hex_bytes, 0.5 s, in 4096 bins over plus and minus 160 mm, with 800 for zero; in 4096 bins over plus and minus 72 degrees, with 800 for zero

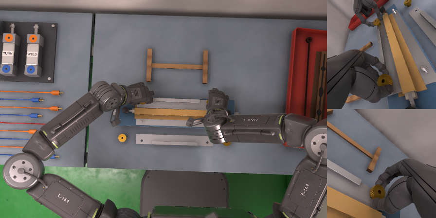R 154 1172 150, 0 100 -1, 18 1 98, 20, tips 8 23 104, 19 55 105, 8 56 105, -8 34 54, -18 33 48. L -77 1174 157, -1 100 0, -97 -1 -25, 17, tips 16 -26 104, 23 -56 105, 3 -56 104, -8 -34 52, -17 -33 47. Base. Camera 1240, 0 99 11, 100 0 0

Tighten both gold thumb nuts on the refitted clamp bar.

8027F37FA7FD809D71FFF77766D8FE8058E186A8078E387A8008007EE80C8007F48048077F98047FCD6AFFF7FD9948F782A6EE86E7F973286B8008007F37FB8067F0800800800
